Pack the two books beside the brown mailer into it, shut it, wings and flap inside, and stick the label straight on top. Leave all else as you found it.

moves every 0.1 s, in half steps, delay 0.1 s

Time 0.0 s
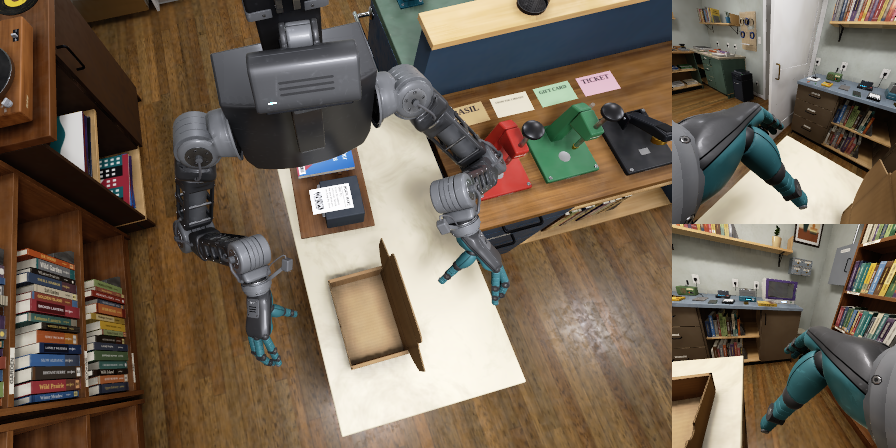C570 R467732264541585467472478407096t515488623i521606624m504606625r487607622e395758337 L570710287481577439408508539096t515512623i521394624m504394625r487393622e598738379

hold
R500498500 L500498500
R500490500e500490500 L500490500e500490500
R500480500e500480500 L500480500e500480500
R500470500e498470502 L500472500e500470502
R500464500e500462500 L500464500e500464500
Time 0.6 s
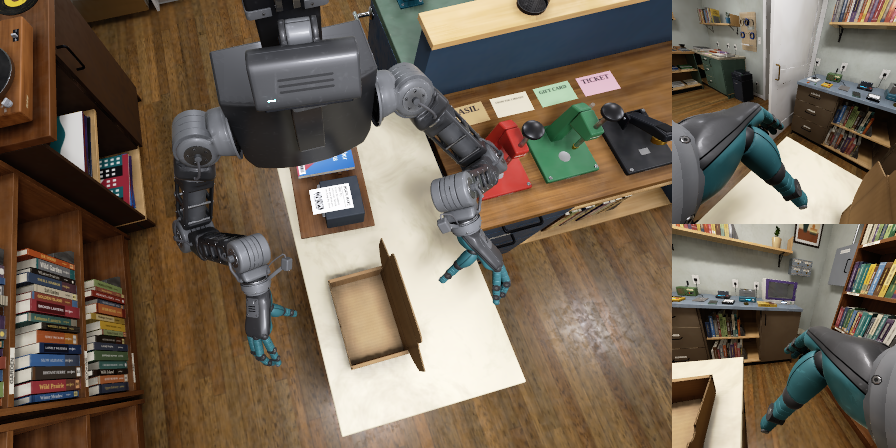C570 R467729264541585467472478407096t515488623i521606624m504606625r487607622e395754337 L570707287481577439408508539096t515512623i521394624m504394625r487393622e598734379

R500454500e502458498 L500454500e500456496
R500446500e505454493 L502446500e501452492
R506448501e503454494 L506448499e499454494
R504456500e500456498 L504454500e500456498
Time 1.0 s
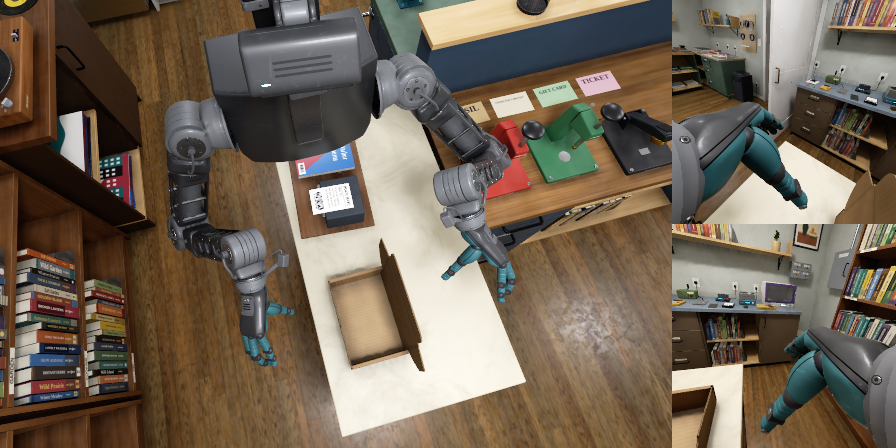C570 R466720264541585467472478407096t515488623i521606624m504606625r487607622e395747336 L570699287481577439408508539096t515512623i521394624m504394625r487393622e598727378

R504460500e500458502 L504458500e500458502
R502460500e500458502 L502456502e502456502
R502458502e500458500 L502456502e502456500
R500460500e500458500 L500458500e500460500
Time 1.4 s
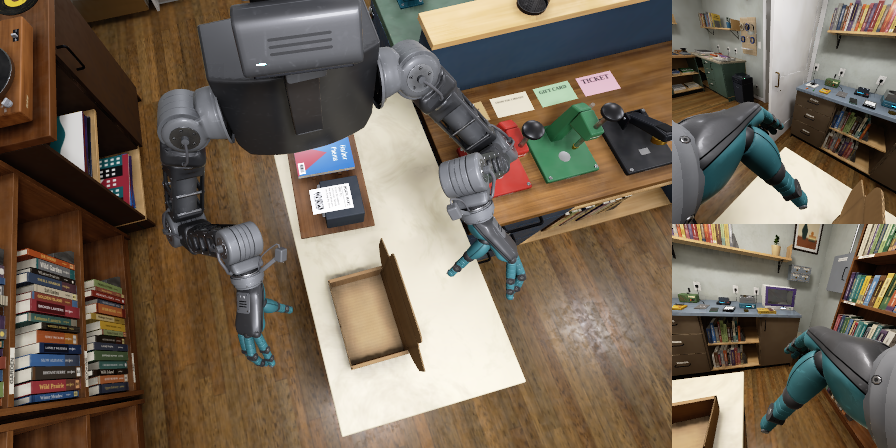C570 R466711264541585467472478407096t515488623i521606624m504606625r487607622e395738336 L570689287481577439408508539096t515512623i521394624m504394625r487393622e598718378

R500456500e500458498 L498458498e498460498
R500458500e500458500 L500458500e500458500
R500460500e498458502 L500460500e500458502
R500460500e500458502 L500460500e500458502
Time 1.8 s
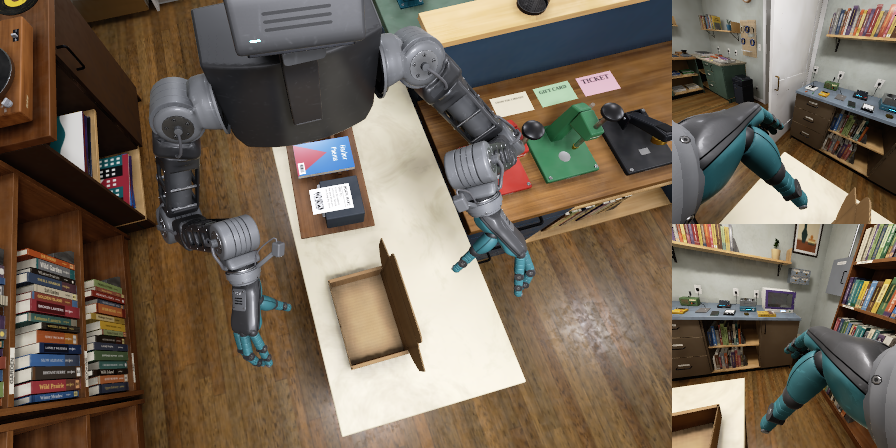C570 R467702264541585467472478407096t515488623i521606624m504606625r487607622e395729336 L570680287481577439408508539096t515512623i521394624m504394625r487393622e598709377

R500456500e502456498 L500456500e500458500
R502456500e500458500 L504456500e500456500
R508458501e498456502 L510452501e502454502
R508460501e498456502 L508456501e500456502
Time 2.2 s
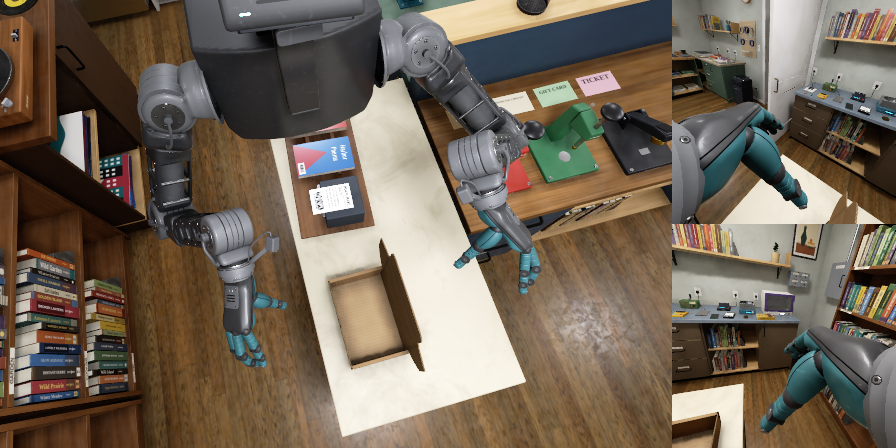C570 R465692264541585467472478407096t515488623i521606624m504606625r487607622e395720336 L569672286480577439408508540096t515512623i521394624m504394625r487393622e598700377

R496460500e498458502 L496460500e500458502
R496456498e500458500 L496458498e500458500
R502456500e500458500 L502456500e500456500
R502456500e500456500 L502456500e500456502
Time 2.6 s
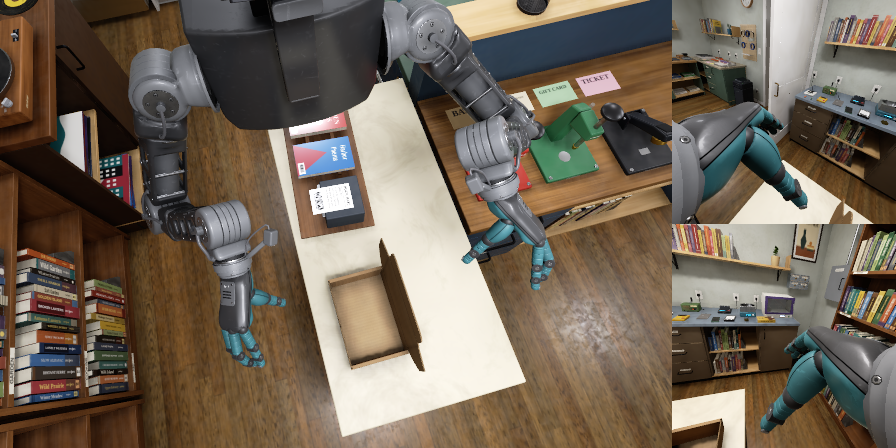C570 R466684264541585467472478407096t515488623i521606624m504606625r487607622e395711336 L570662287481577439408508539096t515512623i521394624m504394625r487393622e598691378

R500458500e500456500 L500458500e500456502
R500458500e500456500 L500456500e500456500
R500460500e498458502 L500460500e500458502
R498466500e495460509 L500468500e499462508
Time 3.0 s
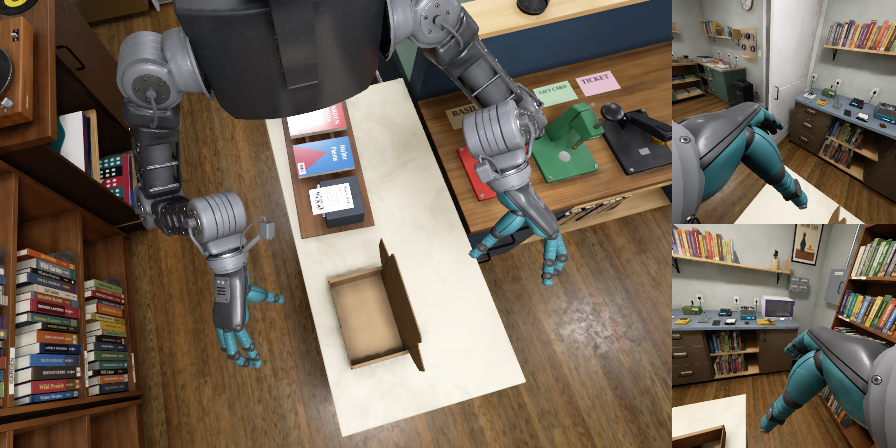C570 R467675264541585467472478407096t515488623i521606624m504606625r487607622e395702336 L570653287481577439408508539096t515512623i521394624m504394625r487393622e598682378

R500478500e495468509 L500478502e499472510
R500488500e496484504 L500488502e500484504
L500496500
hold
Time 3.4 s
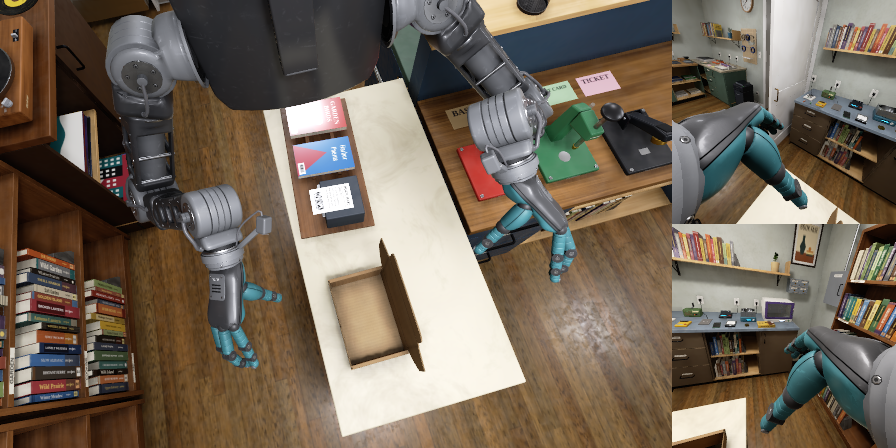C570 R467670264541585467472478407096t515488623i521606624m504606625r487607622e394695337 L570648287481577439408508539096t515512623i521394624m504394625r487393622e598676379

hold
hold
hold
B500500495
B500500483
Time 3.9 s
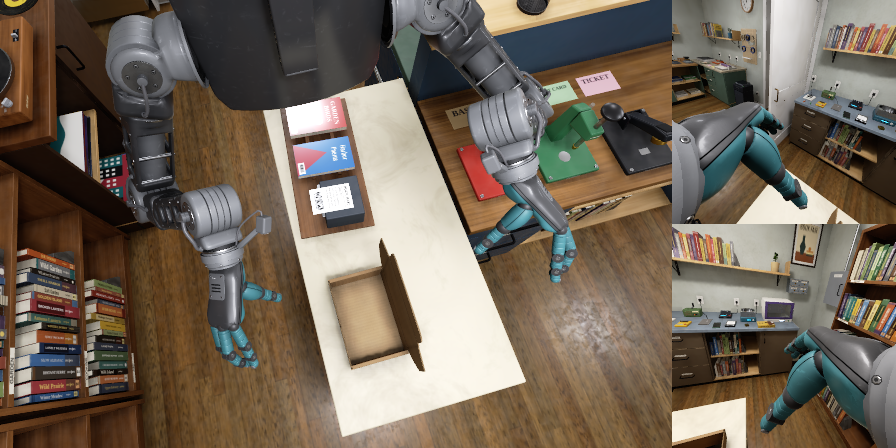C570 R466670264541585467472478407096t515488623i521606624m504606625r487607622e395695337 L570648287481577439408508539096t515512623i521394624m504394625r487393622e598676379

B500500472
B500500471
B500500483
hold
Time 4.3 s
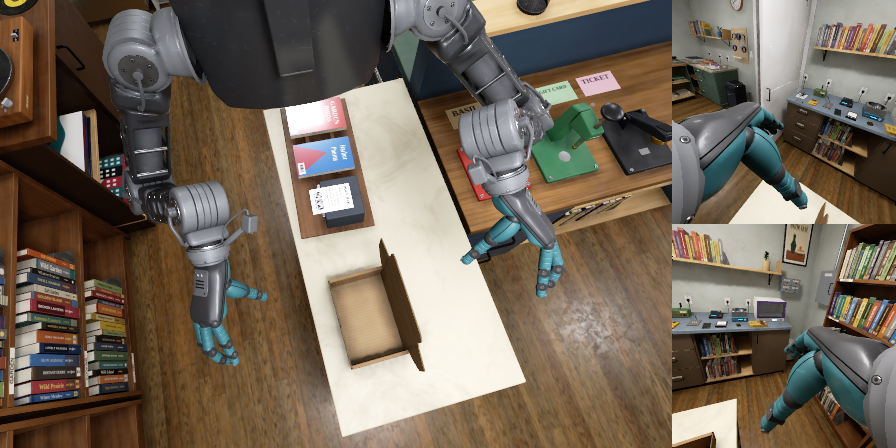C570 R457670265539585465465478409096t515488623i521606624m504606625r487607622e391695343 L562648280477577441411508546096t515512623i521394624m504394625r487393622e597676370

hold
hold
hold
hold
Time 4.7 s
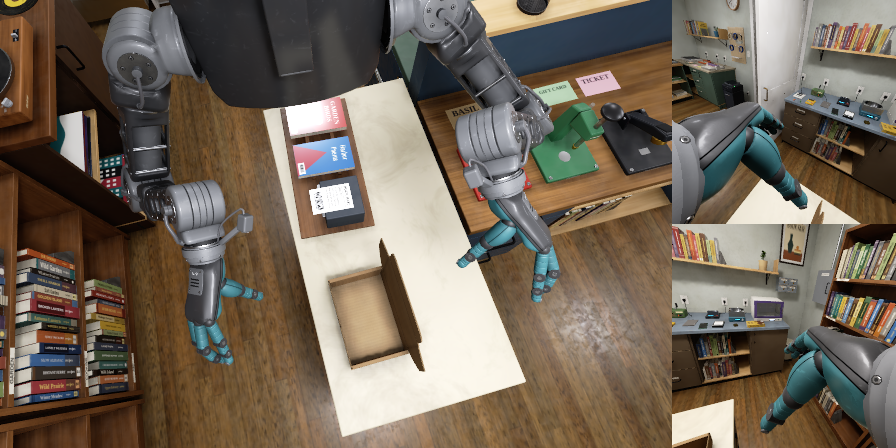C570 R457670265538585465465478409096t515488623i521606624m504606625r487607622e391695343 L562648280477577441411508546096t515512623i521394624m504394625r487393622e597676370

Rt500497499i500504498m500501499
Rt500490495i500512494m500508496r500504498
R500500500t500482490i500517490m500512493r500512493
Rt501480487i500522485m500519487r500516490
Rt503485487m500514489r500516488
Ri500510490m500511491
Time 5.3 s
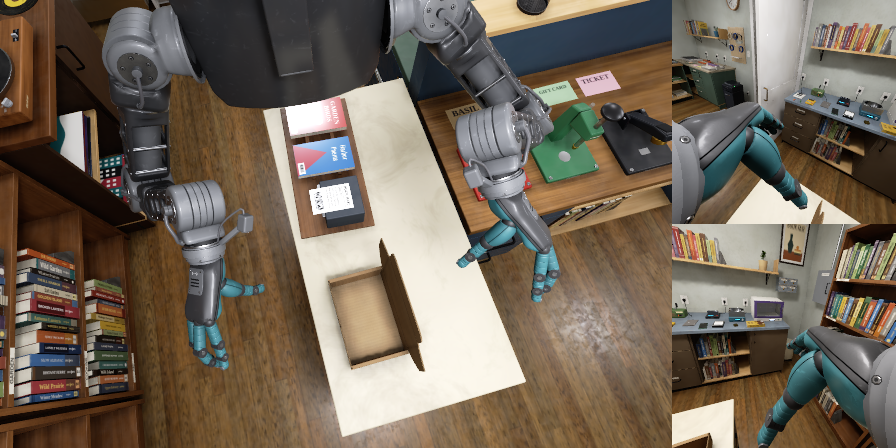C570 R457670265538585465465478409096t515469612i521623615m504621616r487620614e391695343 L562648280476577441412508546096t515512623i521394624m504394625r487393622e597676370

Rt501497496m500506495r500508493
Rt498499499m500504497r500506495
R502502502t497503503i500492505m500495504r500496504
R513518511500498502500t498511509i500487509m500488509r500489509
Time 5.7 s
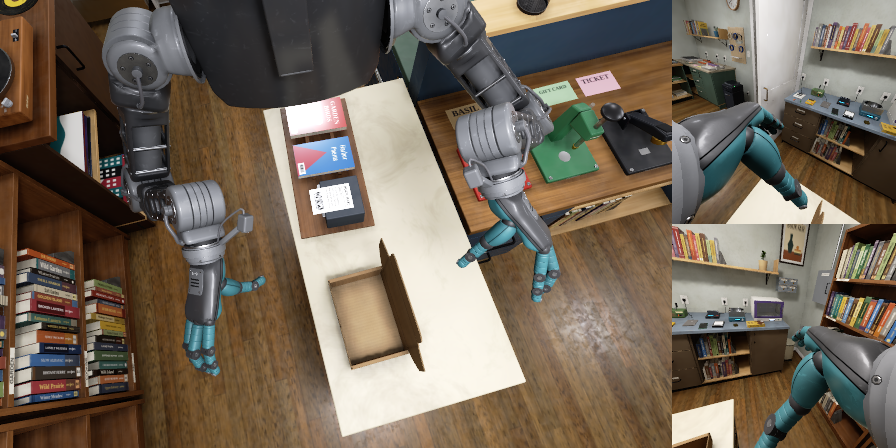C570 R457670265538585465465478409096t517464607i521630608m504630609r487629606e391695343 L562648280476577441412508546096t515512623i521394624m504394625r487393622e597676370

R526538524502496504500t499511509i500491507m500491507r500492507
R544558538505494506500t500507505i500497502m500500499r500496503
R554572545505492508500t500497498i500499501m500498502r500498501
R559582551505492508500t500498499i500498502
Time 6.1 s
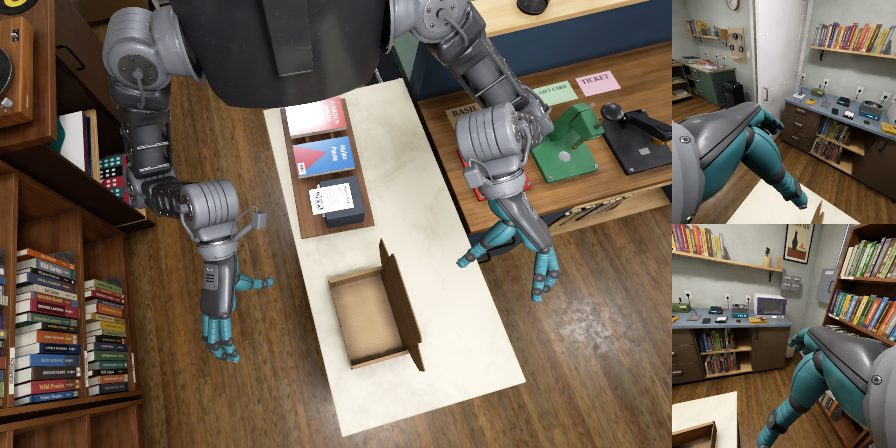C570 R462677270537587467468478408096t515474615i521620615m504621616r487621613e391697347 L562648280476577441411508546096t515512623i521394624m504394625r487393622e597676370

R559584553505492510500t499500500e507512535
R559582555505492510500t500503502r500499501e509510531
R557580557505490508500t500504502e511510531
R552576568507490507500t500508503i500494502m500496501e509510535
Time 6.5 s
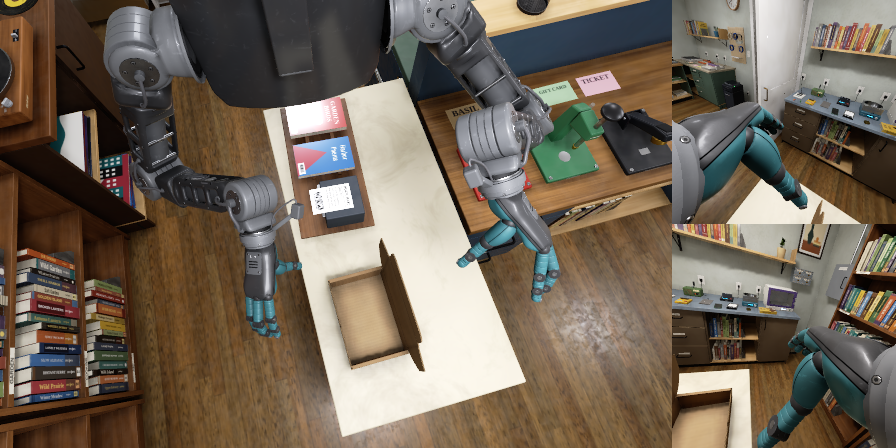C570 R474694281533590472475479405096t515473615i521618617m504618618r487619614e393700355 L562648280477577441411508546096t515512623i521394624m504394625r487393622e597676370

R545570576507490509500t500501500i500499500m500499500
R536560587505490512500t500499500i500501500
R527556596505490512500t500498500m500502500
R517544603507490509500t500499500e490500545
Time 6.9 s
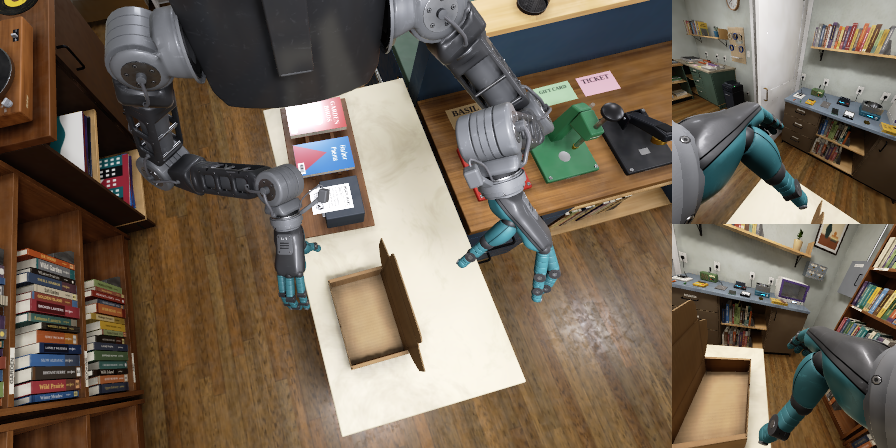C570 R484710297528593478483482403096t515477616i521616618m504617618r487618615e395702363 L562648280477577441412508546096t515512623i521394624m504394625r487393622e597676370

R510536606507490509500e486498543
R506532608507490509500e486496543
R504530610507490509500e488496545
R504528610507490511500e490494547
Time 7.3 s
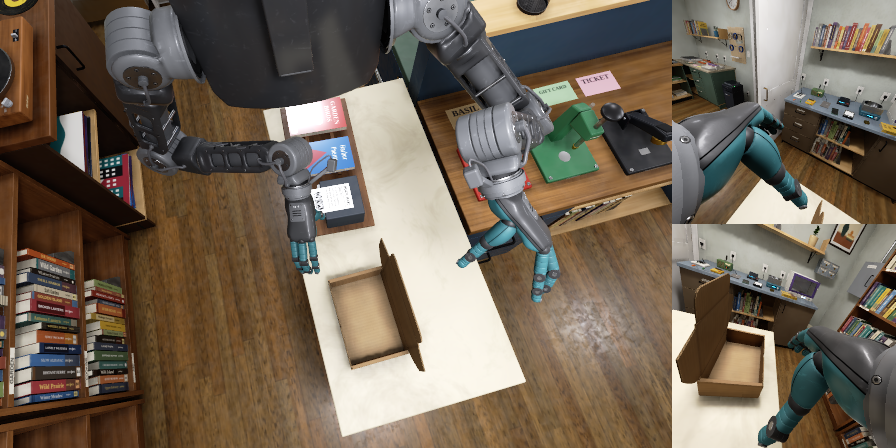C570 R486718320523596483492485402096t515476616i521618618m504618619r487618615e392701373 L562648280476577441412508546096t515512623i521394624m504394625r487393622e597676370

R502528610507490511500e492494547
R504530610507490509500e494492545
R504530610507490509500e494492543
R504530610507490511500e498492544
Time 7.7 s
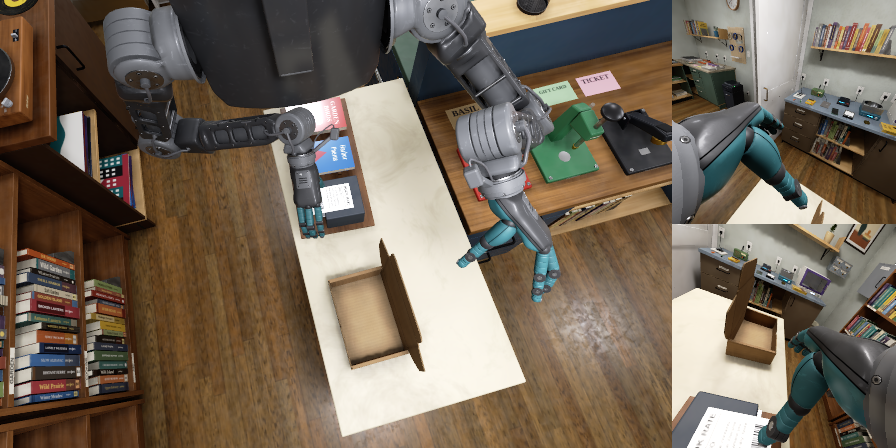C570 R487724344516598489500489401096t515476616i521618618m504618619r487618615e390700383 L562648280476577441412508546096t515512623i521394624m504394625r487393622e597676370

R504530610507490511500e502492544
R504530610507490511500e504492542
R504528612507490509500e506492542
R504528612507490509500
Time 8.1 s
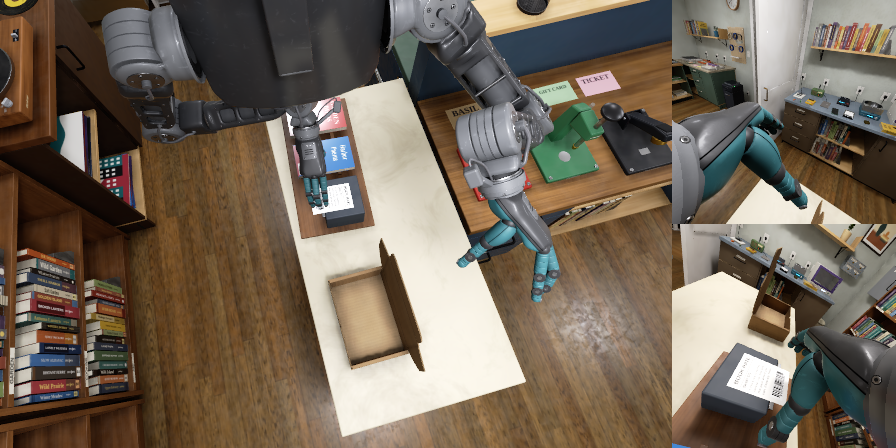C570 R487731370508600495509494401096t515476616i521618618m504618619r487618615e391698394 L562648280476577441412508546096t515512623i521394624m504394625r487393622e597676370

R504530610505490510500
R504532608505490510500
R505534602507490509500e517492535
R502542570505494508500
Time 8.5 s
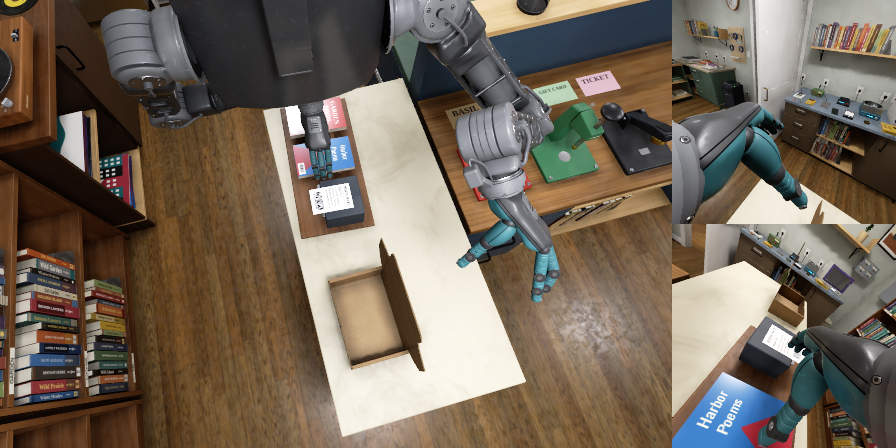C570 R487737394502600499516498401096t515476616i521618618m504618619r487618615e394696403 L562648280476577441412508546096t515512623i521394624m504394625r487393622e597676370

R501546532
R499534506
R500514500
hold
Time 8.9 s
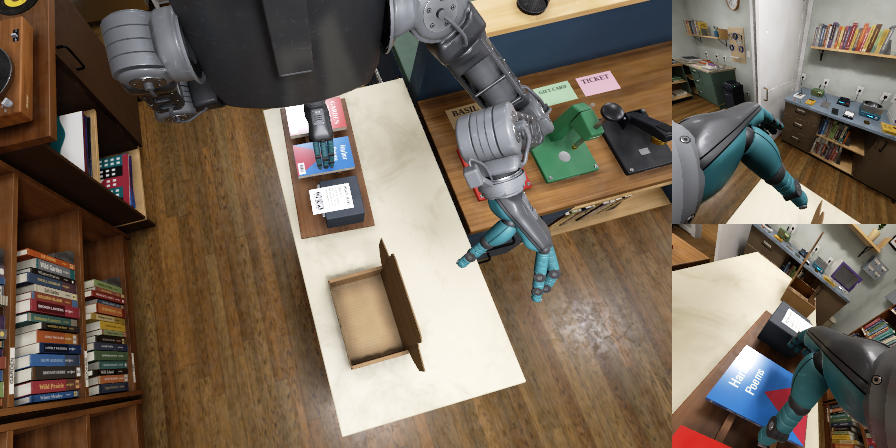C570 R487745401499600500518500402096t515476616i521618618m504618619r487618615e395696404 L562648280476577441411508546096t515512623i521394624m504394625r487393622e597676370

hold
R498520498
R496542498500498500500
R496552496
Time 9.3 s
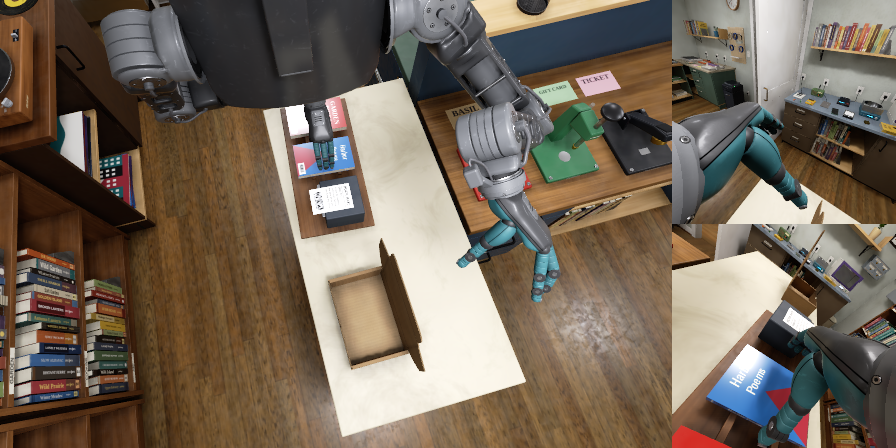C570 R487746401499600500518500402096t515476616i521618618m504618619r487618615e395696404 L562648280476577441412508546096t515512623i521394624m504394625r487393622e597676370

R498548498
R500544500
R500538500
R500524500e505504491
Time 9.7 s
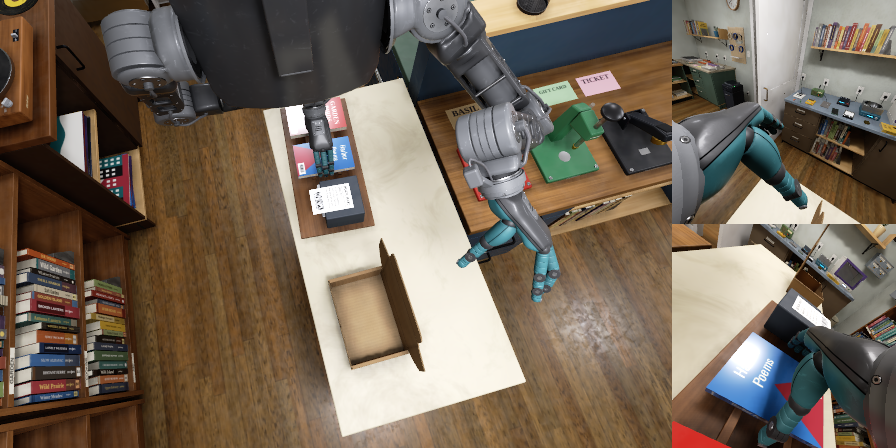C570 R487757400499600500519500402096t515476616i521618618m504618619r487618615e395697402 L562648280477577441412508546096t515512623i521394624m504394625r487393622e597676370

R500508500
hold
hold
Rt500502502i500492505m500493504r500494504
Rt500512507i500486508m500487507r500488507
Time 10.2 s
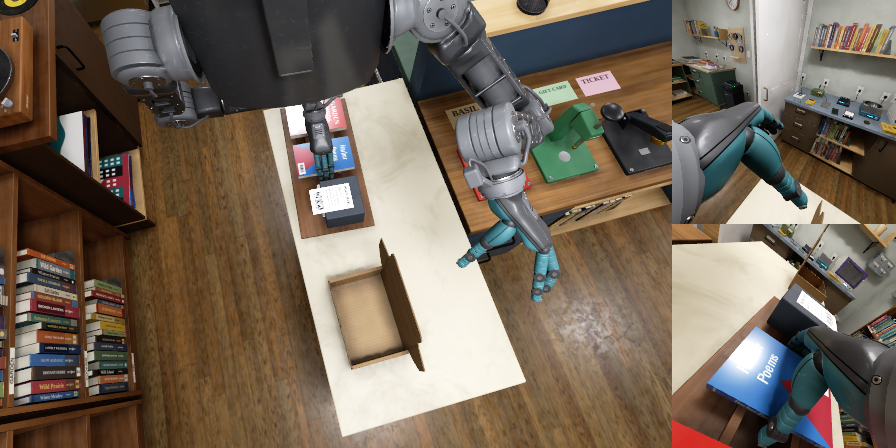C570 R487760400499600500519500402096t515476616i521618618m504618619r487618615e395697401 L562648280476577441412508546096t515512623i521394624m504394625r487393622e597676370

Ri500485507m500487506r500487506
Ri500484504m500488503r500487503
Rt500504502i500498501m500489501r500489501
Rt500514505i500495502m500501500r500498501
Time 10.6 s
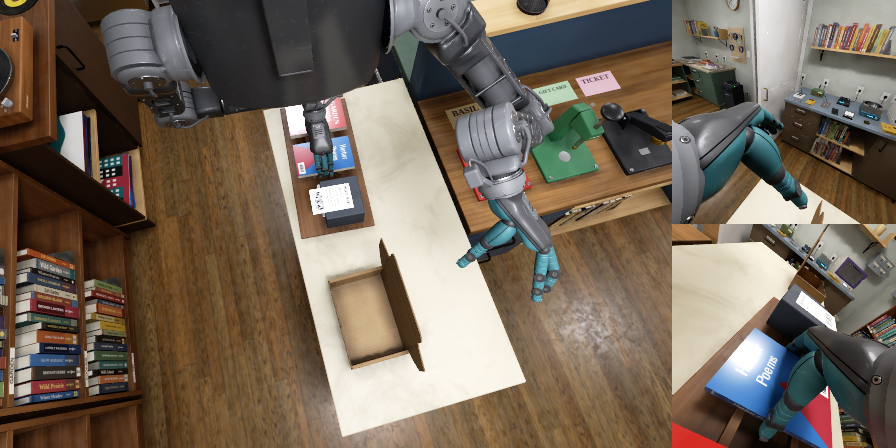C570 R487760400500600500519500402096t515481620i521607624m504605625r488605621e395697401 L562648280477577441412508546096t515512623i521394624m504394625r487393622e597676370

Rt500533508i500490503m500498501r500497501
Rt500548507i499479505m500494501r500495501
R500502498500500502500t500550505i499475505m500489501r500493501
Ri499474505m500488501
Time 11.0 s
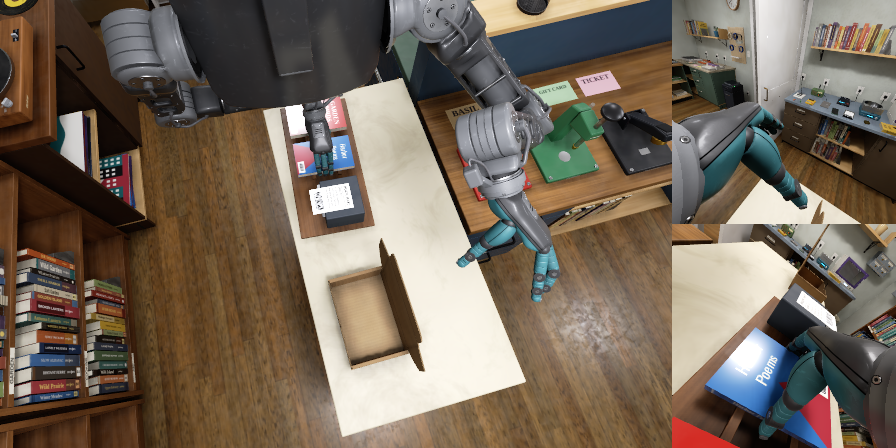C570 R487759401499600501519501402096t515483621i521607624m504606625r487605621e395697401 L562648280476577441411508546096t515512623i521394624m504394625r487393622e597676370

R500500496t500547504r501491502
R500480496
R500456496m501488501
R500432500
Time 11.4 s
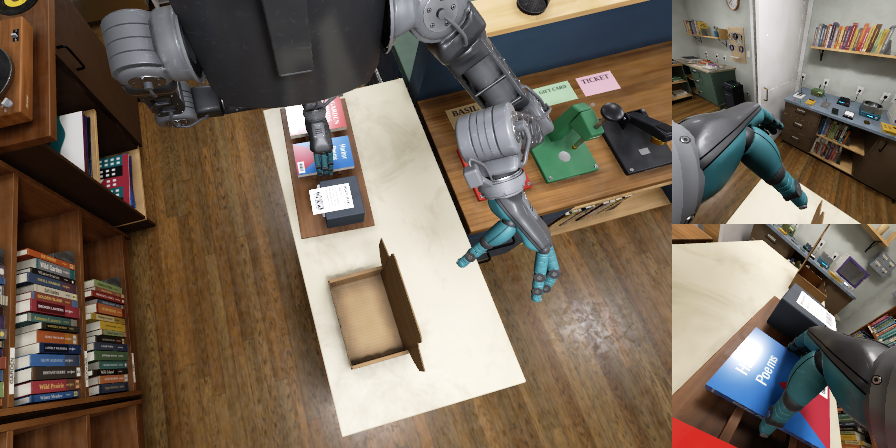C570 R486758401499600501519501402096t515485622i520606624m504605625r487605621e395697401 L562648280477577441412508546096t515512623i521394624m504394625r487393622e597676370

R498426500498498500500t503533497i500478501m500489500r500496500
R501418486498494498500t500486498i501499497m500489499r499489500e490498495
R503422464498486496500t500469499i501514497m500502499r499499499e484504475
R503448449496480496500r500501499
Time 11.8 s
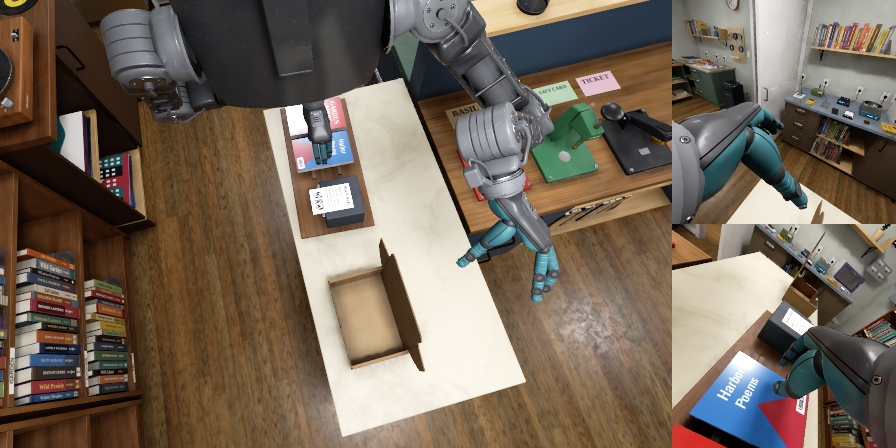C570 R487740398500600500522500403042t516526625i520579627m504586625r487591623e392696401 L562648280476577441412508546096t515512623i521394624m504394625r487393622e597676370

R501480470498486496500
R501498490
R502502502500500500500
hold
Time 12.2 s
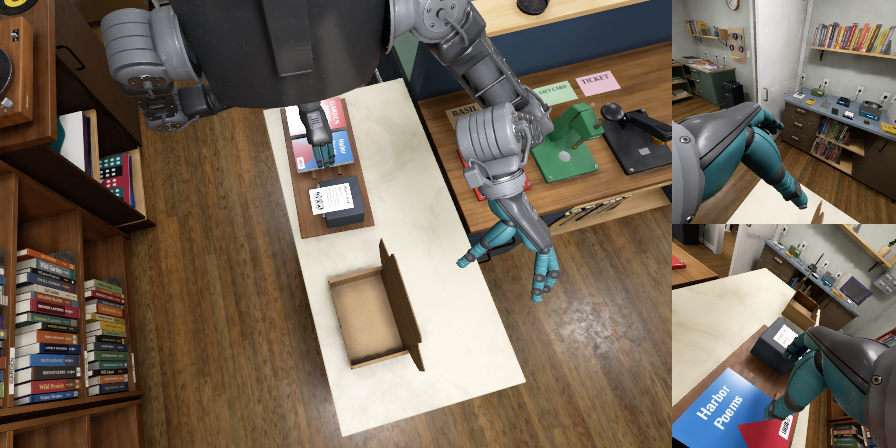C570 R487736393502600499530499405080t515500625i521594626m504594625r488595622e390696398 L562648280476577441412508546096t515512623i521394624m504394625r487393622e597676370

R500500500
R500504502t500491499i500508500m500509500r500509500
R499514508500502500500t500482494i500520493m500521495r500518496
R499522516500504500500t500480492i500521491m500522493r500517496
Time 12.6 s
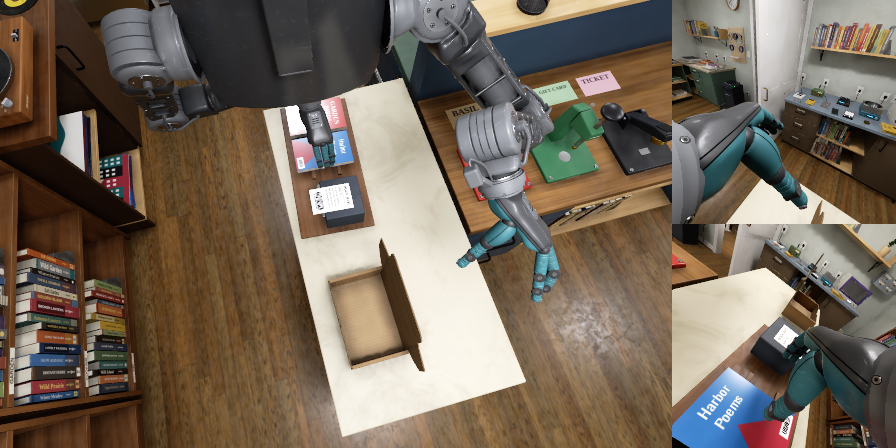C570 R487736393501600499530499405084t515498625i521597626m504596625r488596622e391696398 L562648280476577441412508546096t515512623i521394624m504394625r487393622e597676370

R498526520500506502500t499485493r500513495
R498528520502506502500r500509496
R498530520502506502500t500497498i500502499
R498530520500506502500r500503498
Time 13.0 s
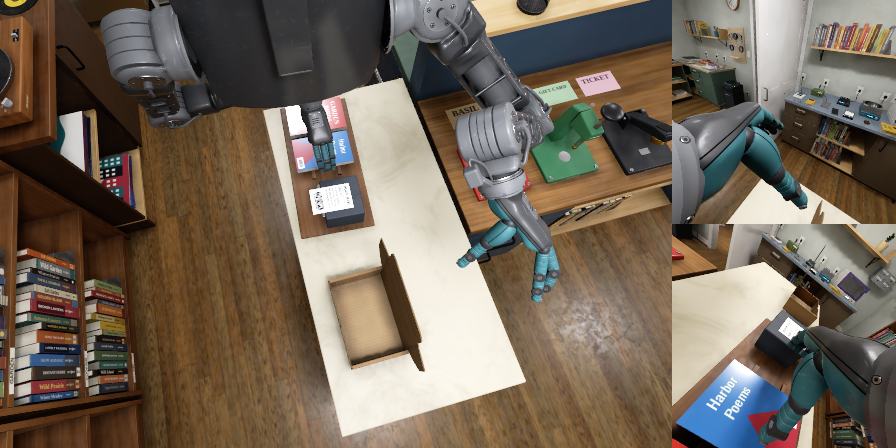C570 R487742397500600500526500403096t514477617i521617617m504618618r488617616e392696401 L562648280477577441412508546096t515512623i521394624m504394625r487393622e597676370

R498528520500506500500
R498528520502506500500t500499500
R498526518502506502500
R499522516
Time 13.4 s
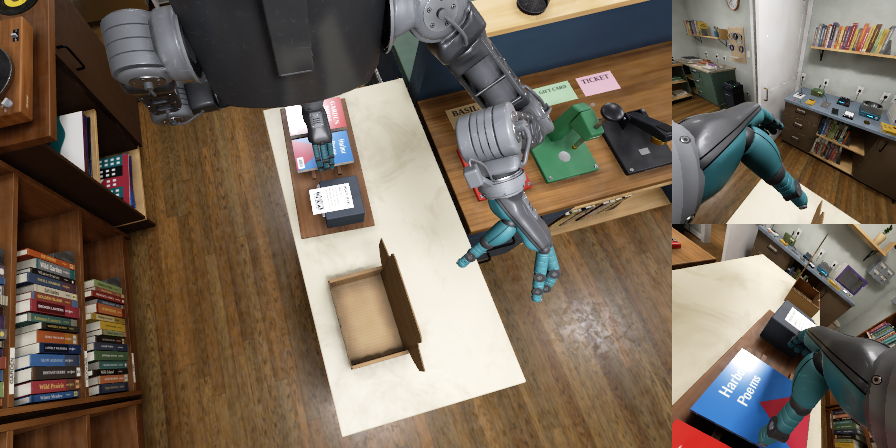C570 R486748402500600500522500402096t515477616i521618617m504618618r488618615e393695403 L562648280476577441412508546096t515512623i521394624m504394625r487393622e597676370

R499512508
hold
hold
hold
